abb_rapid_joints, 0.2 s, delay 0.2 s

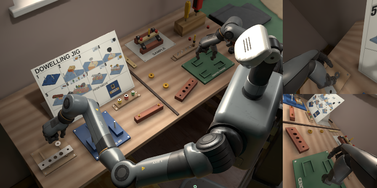R joints -50 51 41 134 77 -64 -11, 324 -469 84, -5 3 -100, 98 21 -5, 34, tips 17 12 123, 27 80 125, 6 43 74, -13 40 67. L joints 50 40 -49 77 26 -88 88, 706 269 69, 0 0 -100, -66 -75 0, 17, tips 17 -23 123, 26 -69 125, 6 -44 75, -13 -41 66. Torso joints 657. Base. Camera 55 770 1226, 29 -58 -76, -89 -46 1
T_ROB_R: MoveAbsJ [-49.8,50.6,40.6,134.4,76.7,-63.7,-11.0], vmax, fine, tool0;
T_ROB_R: g_MoveTo 33.6;
T_ROB_R: Set_thumb [17.1,11.7,123.4];
T_ROB_R: Set_index [26.6,80.5,125.2];
T_ROB_R: Set_middle [5.6,43.3,74.3];
T_ROB_R: Set_ring [-13.1,40.3,66.7];
T_ROB_L: MoveAbsJ [50.5,40.1,-49.2,77.4,26.1,-88.0,87.7], vmax, fine, tool0;
T_ROB_L: g_MoveTo 16.6;
T_ROB_L: Set_thumb [17.2,-23.4,123.4];
T_ROB_L: Set_index [25.5,-68.9,124.9];
T_ROB_L: Set_middle [5.6,-43.9,75.3];
T_ROB_L: Set_ring [-13.2,-40.7,66.2];
Set_torso [656.5];
Set_base [0.0,0.0,0.0];

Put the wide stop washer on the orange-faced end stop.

T_ROB_R: MoveAbsJ [-50.1,43.4,50.1,122.5,80.9,-67.0,-22.0], vmax, fine, tool0;
T_ROB_R: g_MoveTo 33.9;
T_ROB_R: Set_thumb [16.7,11.1,123.4];
T_ROB_R: Set_index [27.0,80.4,125.2];
T_ROB_R: Set_middle [5.6,43.5,73.6];
T_ROB_R: Set_ring [-13.3,40.5,66.1];
T_ROB_L: MoveAbsJ [50.5,40.1,-49.2,77.5,26.1,-88.1,87.6], vmax, fine, tool0;
T_ROB_L: g_MoveTo 16.1;
T_ROB_L: Set_thumb [17.1,-24.3,123.1];
T_ROB_L: Set_index [26.1,-68.7,125.2];
T_ROB_L: Set_middle [5.6,-43.9,75.4];
T_ROB_L: Set_ring [-13.0,-40.3,66.6];
Set_base [-0.1,0.0,0.0];
